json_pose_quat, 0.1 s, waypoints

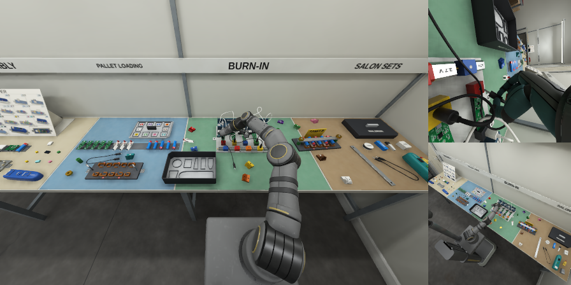R 647 109 60, 48 17 -86, -34 94 0, 2, tips 15 29 91, 15 47 92, 6 38 52. Base. Head 0 48. Camera 19 159 698, 67 0 -74, 0 -100 0
{"arm": {"position": [0.647, 0.109, 0.060], "rotation": [0.260, -0.167, 0.950, 0.046], "gripper": 0.002, "thumb": [0.015, 0.029, 0.091], "index": [0.015, 0.047, 0.092], "middle": [0.006, 0.038, 0.052]}, "base": [0.000, 0.000, 0.000], "head": [0.000, 0.839]}

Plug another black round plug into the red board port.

{"arm": {"position": [0.656, 0.119, 0.060], "gripper": 0.000, "thumb": [0.015, 0.036, 0.087], "index": [0.016, 0.039, 0.088], "middle": [0.006, 0.037, 0.053]}, "base": [0.000, 0.000, -0.001], "head": [-0.008, 0.842]}
